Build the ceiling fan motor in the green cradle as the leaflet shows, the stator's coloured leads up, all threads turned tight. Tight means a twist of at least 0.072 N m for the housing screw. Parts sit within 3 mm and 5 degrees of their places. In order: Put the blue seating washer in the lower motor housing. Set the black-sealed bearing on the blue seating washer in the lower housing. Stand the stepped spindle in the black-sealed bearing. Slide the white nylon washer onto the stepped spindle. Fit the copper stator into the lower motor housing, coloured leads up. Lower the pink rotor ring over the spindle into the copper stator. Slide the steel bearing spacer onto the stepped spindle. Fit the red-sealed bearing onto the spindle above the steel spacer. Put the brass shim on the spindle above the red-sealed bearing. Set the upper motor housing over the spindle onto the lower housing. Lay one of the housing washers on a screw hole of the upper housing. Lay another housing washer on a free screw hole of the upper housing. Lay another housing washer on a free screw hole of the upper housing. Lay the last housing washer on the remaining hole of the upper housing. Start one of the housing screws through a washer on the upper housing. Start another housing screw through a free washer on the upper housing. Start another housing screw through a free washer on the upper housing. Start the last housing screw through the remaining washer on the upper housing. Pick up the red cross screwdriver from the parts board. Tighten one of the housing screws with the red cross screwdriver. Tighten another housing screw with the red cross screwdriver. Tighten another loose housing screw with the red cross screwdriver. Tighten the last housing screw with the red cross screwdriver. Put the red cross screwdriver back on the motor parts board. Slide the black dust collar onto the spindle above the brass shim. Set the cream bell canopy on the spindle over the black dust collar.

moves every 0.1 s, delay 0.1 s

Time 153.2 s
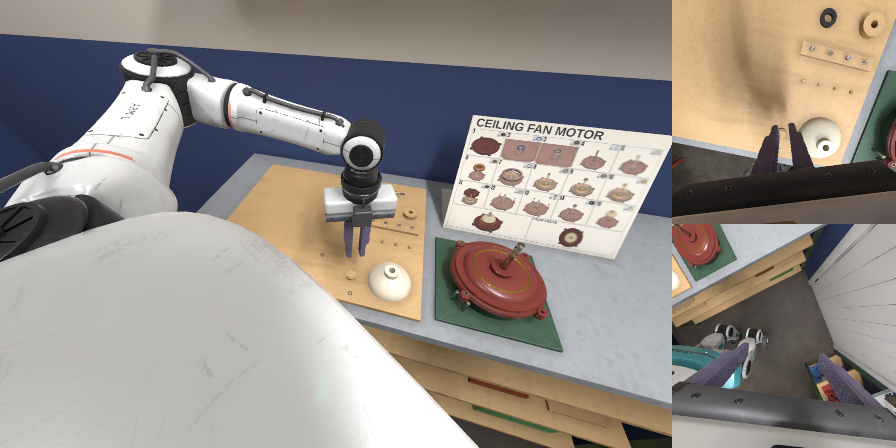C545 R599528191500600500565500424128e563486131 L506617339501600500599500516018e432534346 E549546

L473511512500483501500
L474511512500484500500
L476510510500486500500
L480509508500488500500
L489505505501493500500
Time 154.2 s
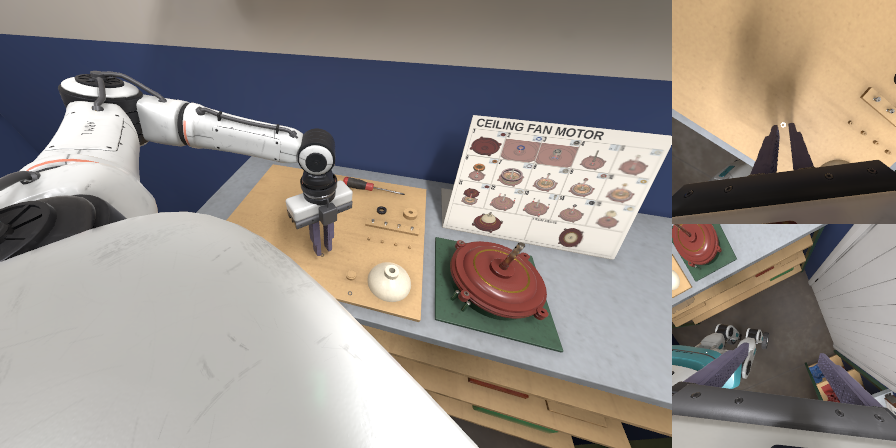C545 R599528191500600500565500424128e563486131 L491624346500600500587500549018e418538340 E549546

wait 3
L499509500e502498501
L499516500e503498502
L500515500
L500510500
L500505501
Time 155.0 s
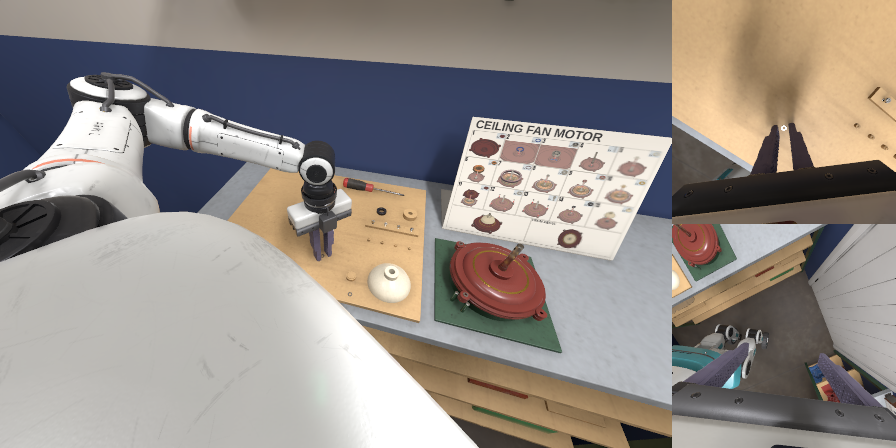C545 R599529191500600500565500424128e563486130 L490630346499600500587501549018e420538341 E549546

hold
hold
L500502500500500500494
hold
hold
hold
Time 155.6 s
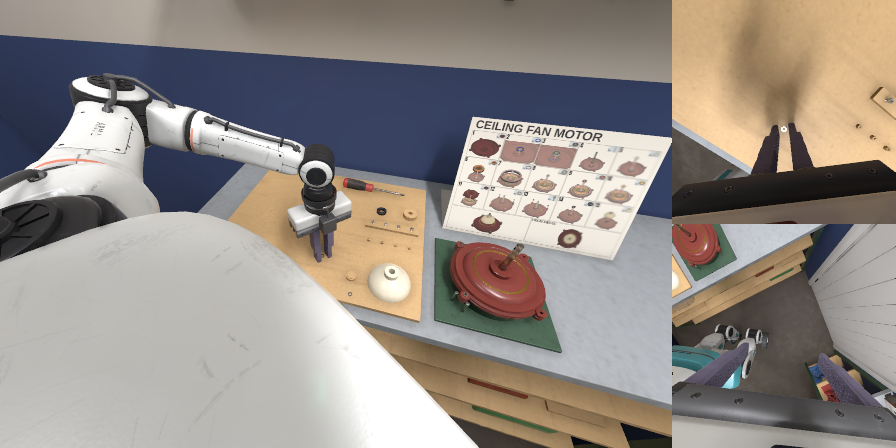C545 R599529191500600500565500424128e563486130 L490630346500600500587500549017e420538341 E549546

L499502500500500500496
hold
L499502500500500500497
hold
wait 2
L503493499
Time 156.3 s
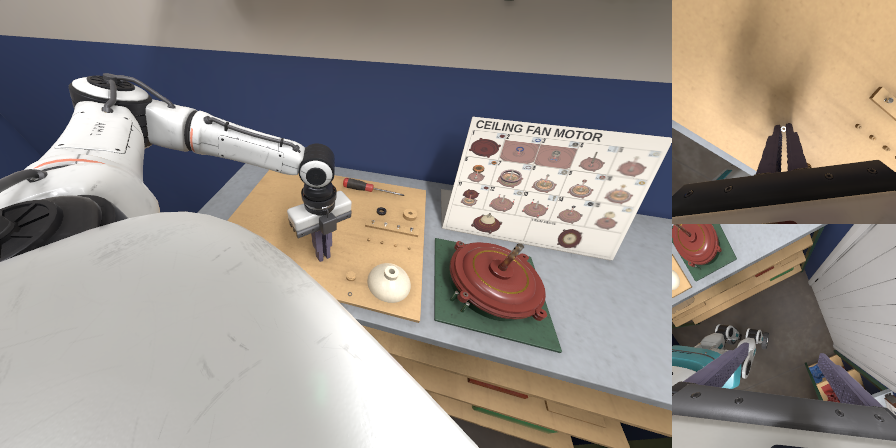C545 R599529191500600500565500424128e563486130 L491630346500600500587500549009e420538341 E549546

L509484497
L524478492
L537477486
L545478484
L547479484e547486514
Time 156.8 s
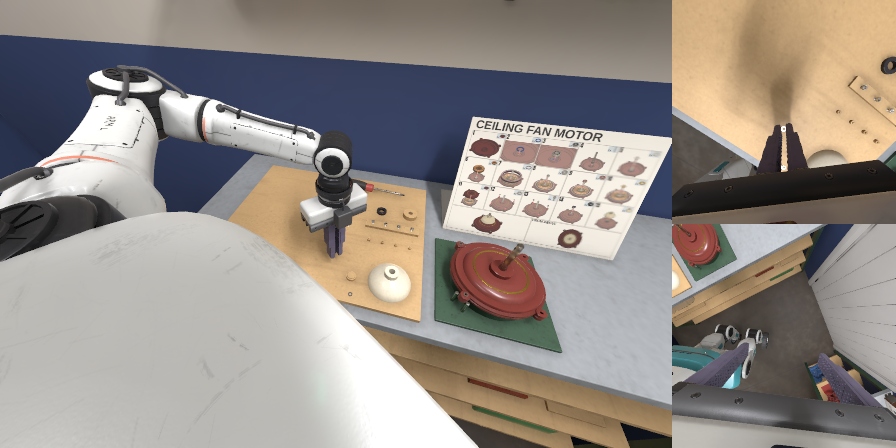C545 R599529191500600500565500424128e563486130 L503621342500600500587500549009e433535347 E549546

L548481483e551484510
L549484483e552487506
L550487482e553493502
L551490482e552495499
L551495482e552497495
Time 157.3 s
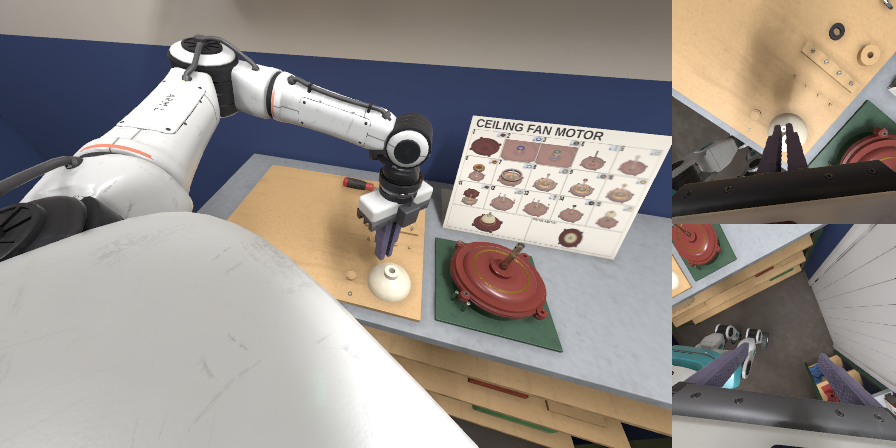C545 R599528191500600500565500424128e563486131 L530611332499600500587501549009e462529349 E549546

L551498481e552498491
L551500482
L551501482
L552501482
L552502482
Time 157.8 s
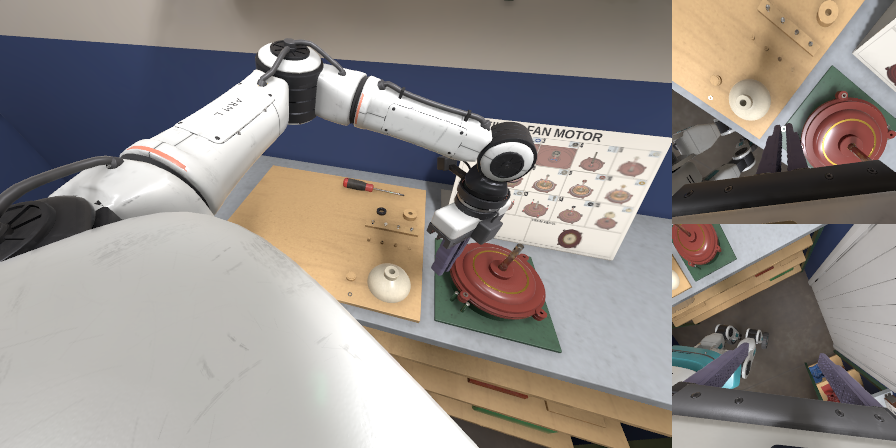C545 R599529191500600500565500424128e563486130 L559611322499600500587501549009e492530341 E549546

L551503482e547506471
L551503482e546506466
L552504483e543508461
L551505484
L543504487
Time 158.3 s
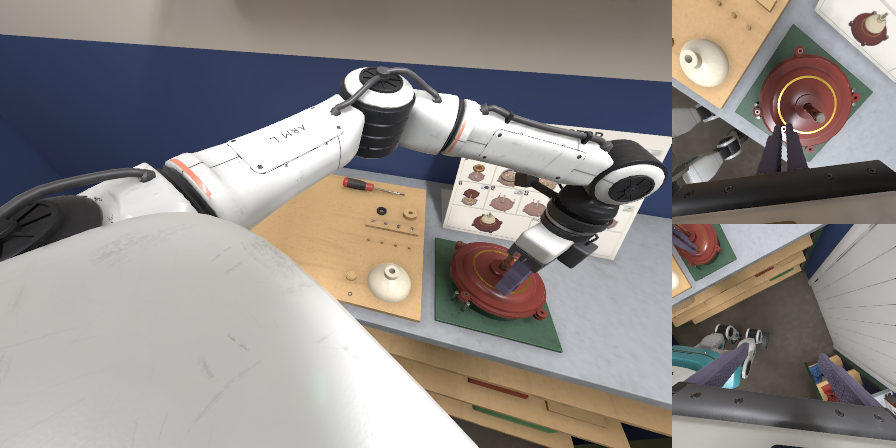C545 R599528191500600500565500424128e563486130 L588612311499600499587501549009e517535320 E549546

L532503490
L518502496
hold
hold
hold
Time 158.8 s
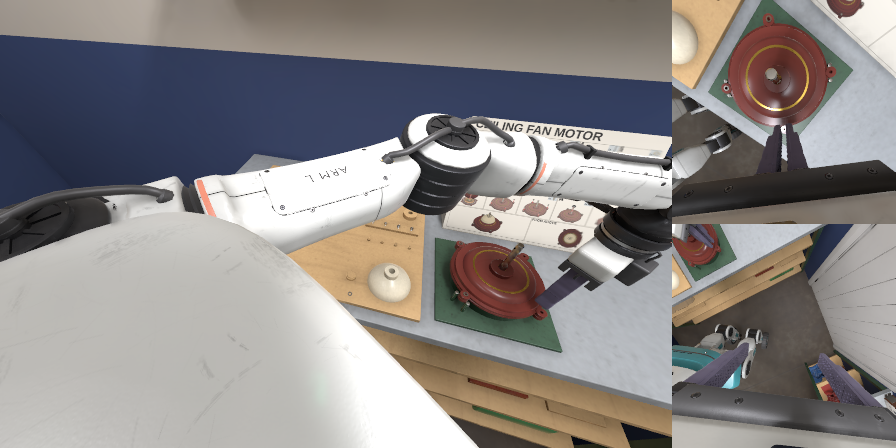C545 R599529191500600500565500424128e563486130 L599613307500600500587501549009e525538308 E549546

hold
hold
hold
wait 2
L503505495
L505509491
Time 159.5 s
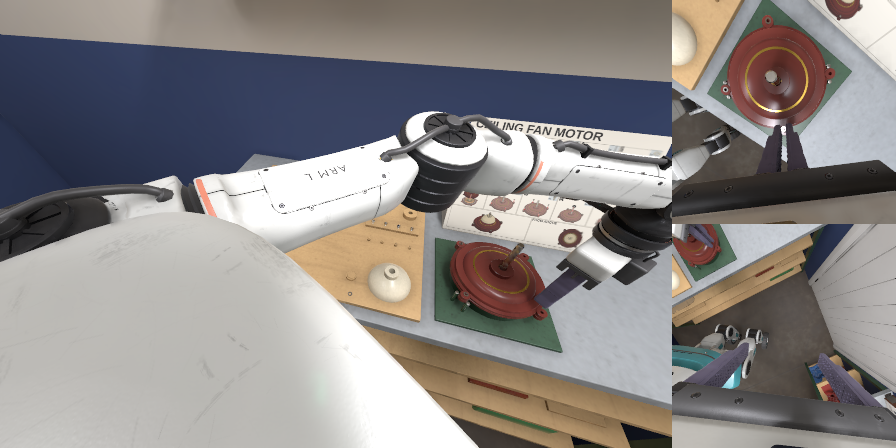C545 R599528191500600500565500424128e563486130 L600614307500600500587500549009e525539307 E549546

L505513491
L503513495
L501511498
L501507500
L501504500
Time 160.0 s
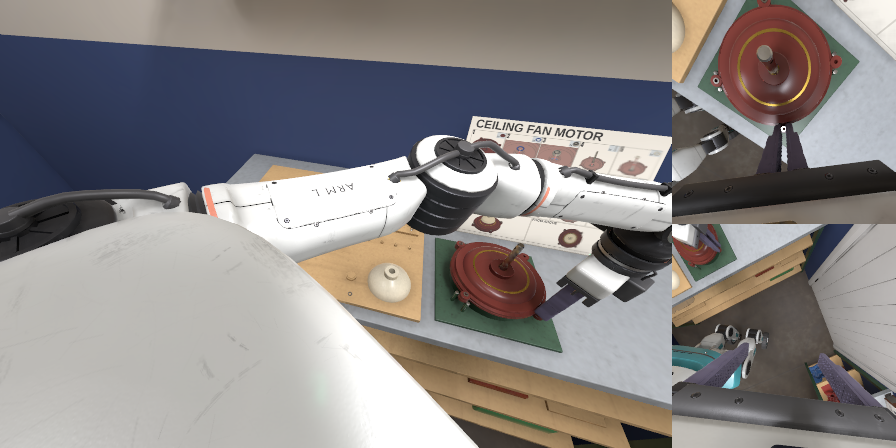C545 R599529191500600500565500424128e563486130 L601620304500600500587500549009e527543303 E549546

L500501500500500500506
hold
hold
hold
L499500500500501500500
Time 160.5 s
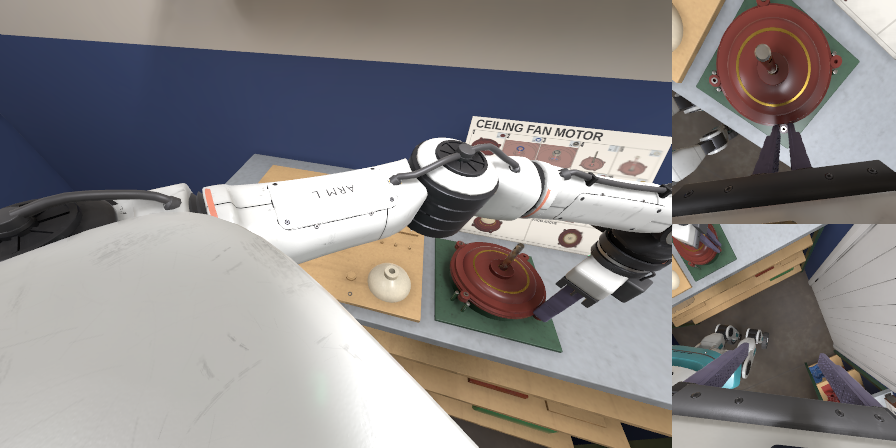C545 R599529191500600500565500424128e563486130 L601620304500600500587500549015e527543303 E549546

L493492501500503500500
L486484503500507500500
Re501500500 L475484505500512500500e479481537
L465489506500516500503
L461491507500518500500
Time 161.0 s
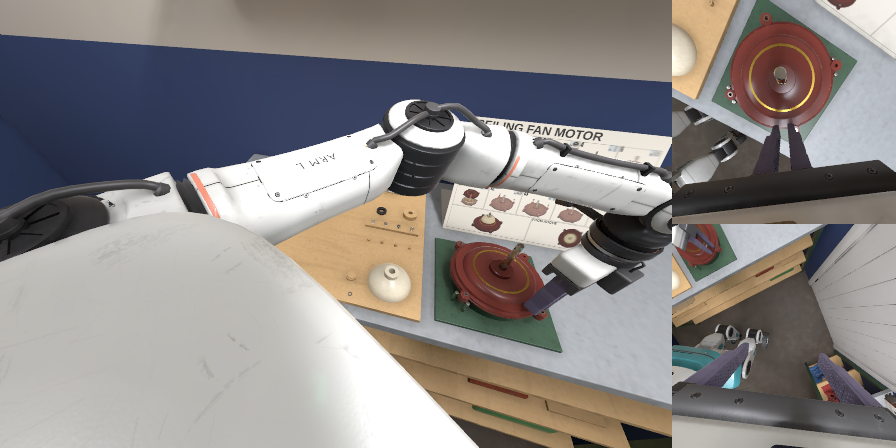C545 R599529191500600500565500424128e563487130 L591614306501600501594499533015e517535320 E549546

L460492506499518501500
L459493506499518502500
L459495507499518501500
L461496507500518501500e468491523
L462497507500518501500
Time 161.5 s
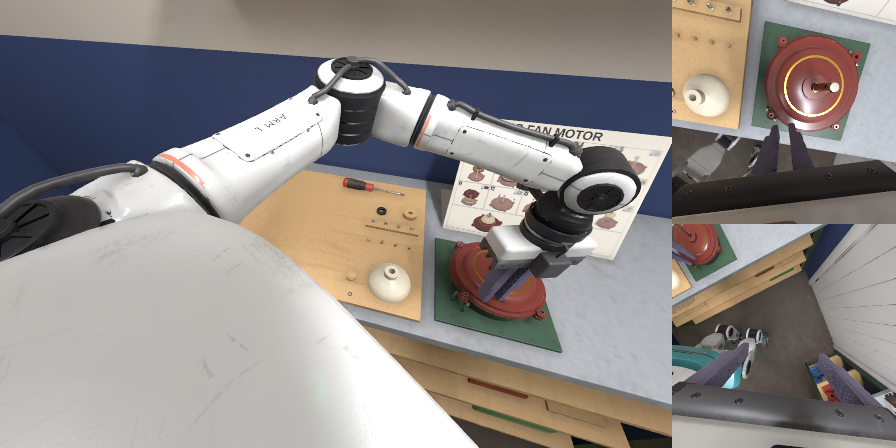C545 R599529191500600500565500424128e563487130 L568611310501600501600499499018e499530336 E549546

L463498506500518501500
L463499506499518501500
L461501507499518502500
L460503507500518501500
L460505507500518501500
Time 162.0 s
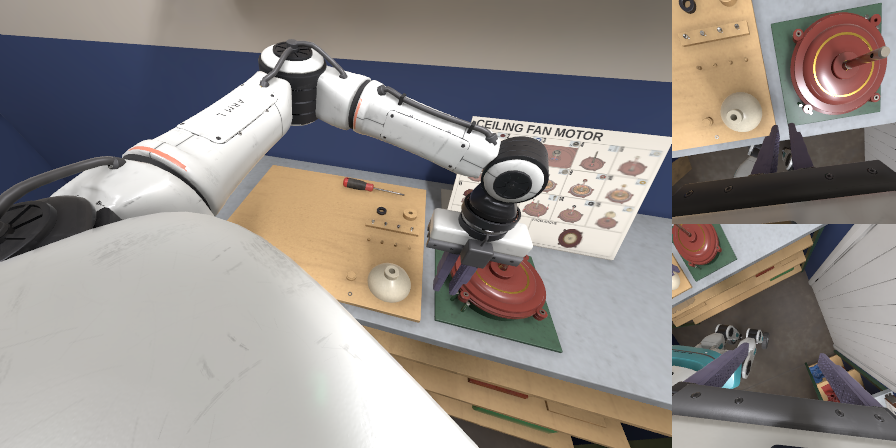C545 R599529191500600500565500424128e563486130 L547611313501600500593499464018e480530346 E549546

L461506506500518501503e466499509
L462509506500518501500
L464510506500518501500
L465512506500518501500
L465513506500518501500
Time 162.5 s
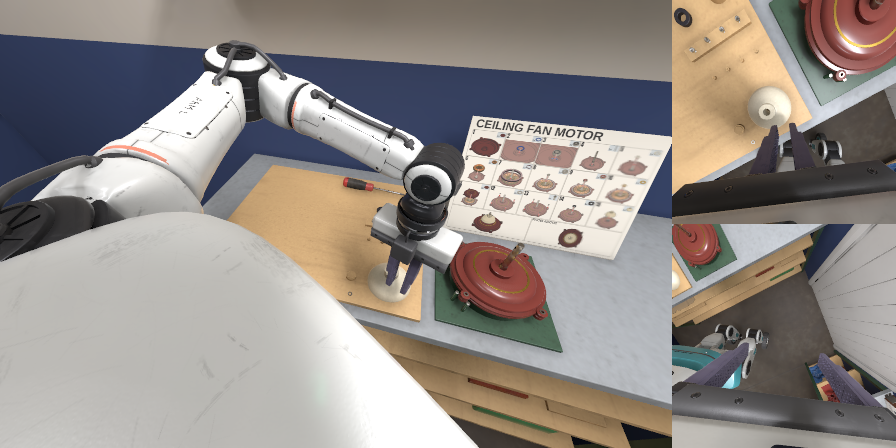C545 R599528191500600500565500424128e563486130 L526615317501600500575500434021e460532350 E549546

L465515506500518501500
L465516506500518501500
L469515506500516501500
L474513505500513500500
L485508502500508500500
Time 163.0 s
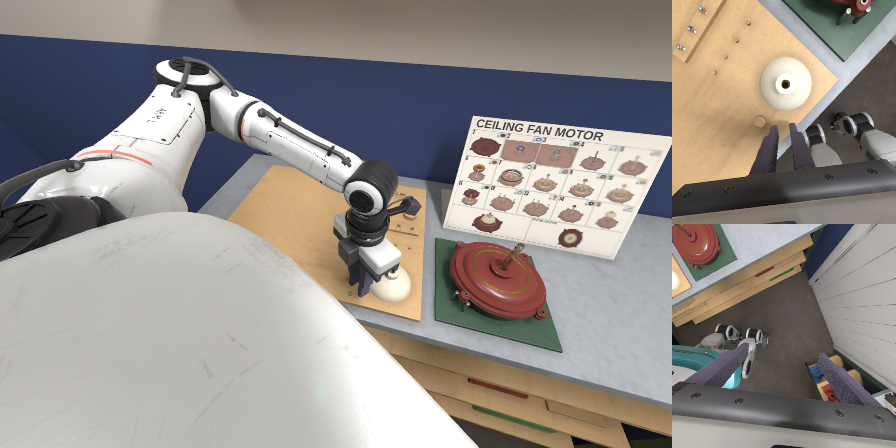C545 R599528191500600500565500424128e563486130 L508623320501600500551499414021e442536349 E549546

hold
hold
hold
hold
hold
hold
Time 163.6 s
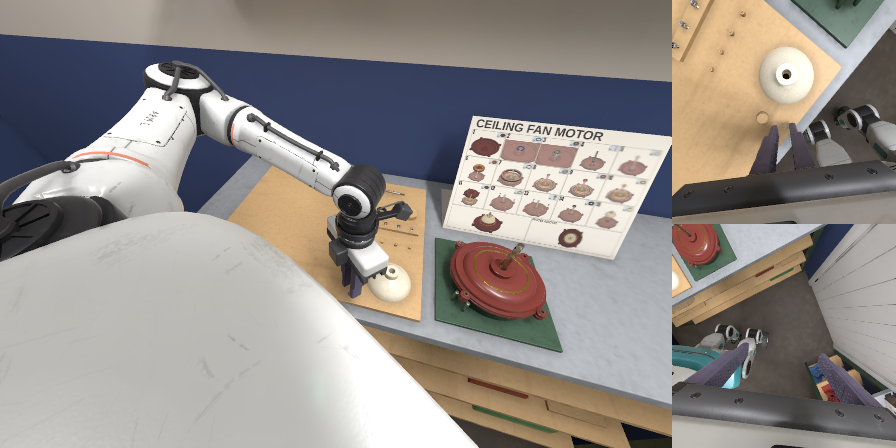C545 R599528191500600500565500424128e563486130 L507624320500600500549500413021e441536349 E549546

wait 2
L500508501e504499500
L500516502
L500515501
L500510500
L500505500
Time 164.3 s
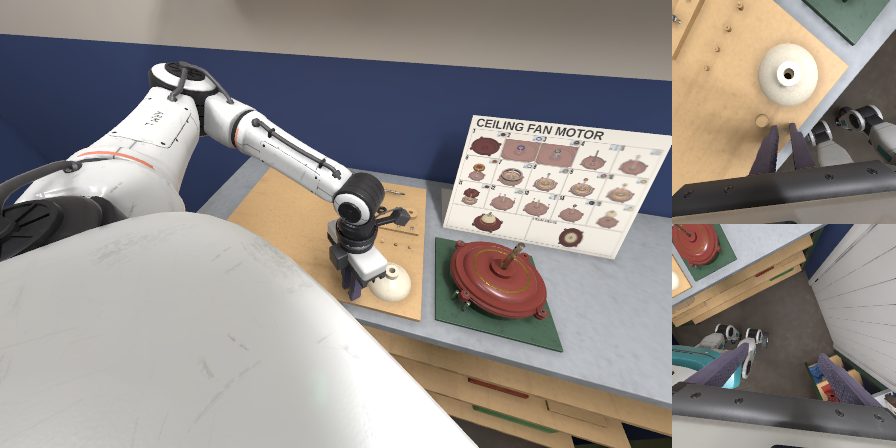C545 R599528191500600500565500424128e563486131 L507629320500600500549500413021e443537349 E549546

hold
hold
L500502500500500500494
hold
hold
L499502500500500500494
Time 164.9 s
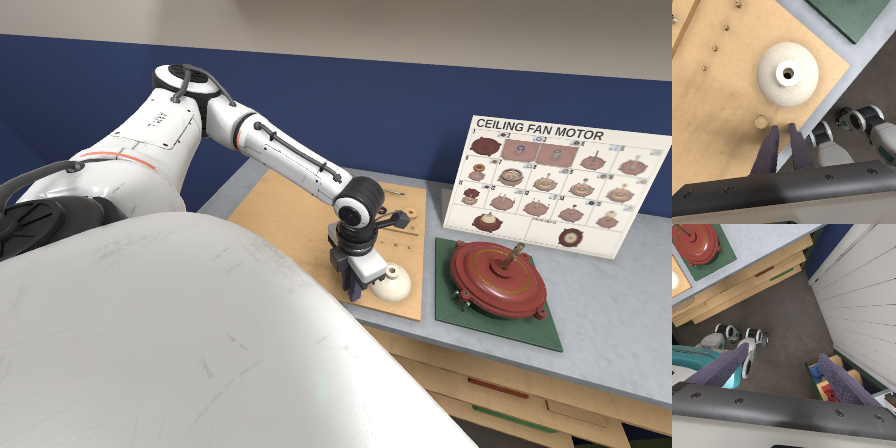C545 R599528191500600500565500424128e563486131 L508630320500600500549500413015e443537349 E549546

hold
L499502500500499500497
hold
L499502500500500500500
hold
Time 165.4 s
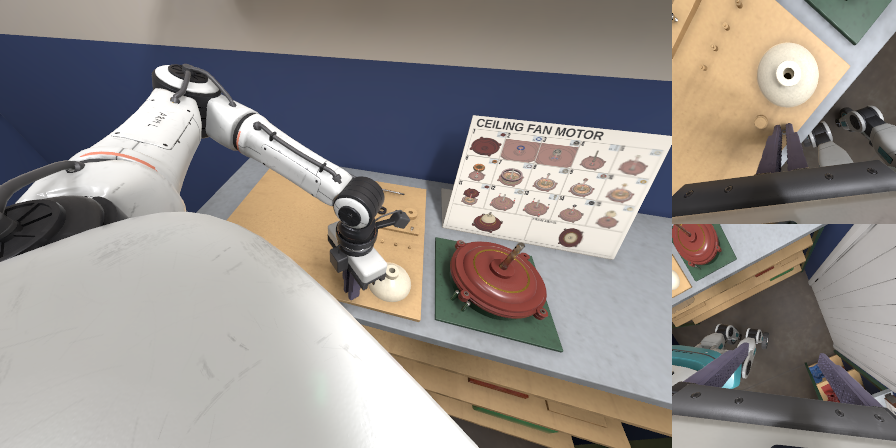C545 R599528191500600500565500424128e563486131 L507629320500600500549500413009e443537349 E549546

hold
L501493500
L505483500
L516474500
L526469500
L532467500
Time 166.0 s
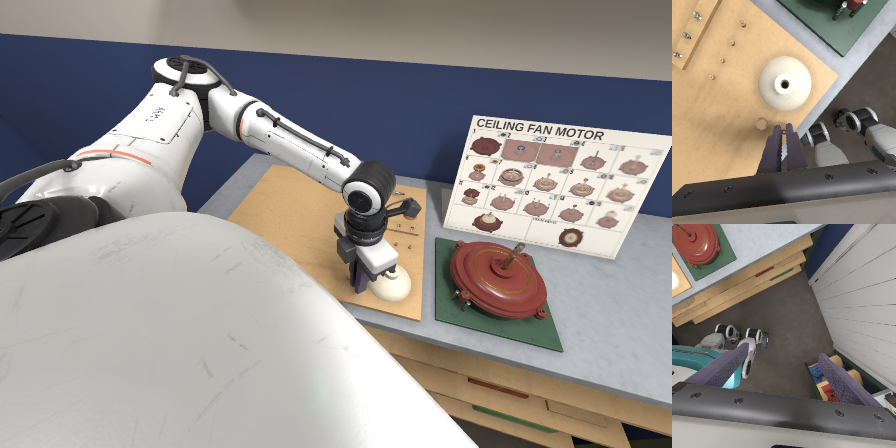C545 R599528191500600500565500424128e563486131 L514619320500600500549500413009e447533350 E549546

L534466500
L536467500e532482499
L538469499e534481497
L540472499
L542474500
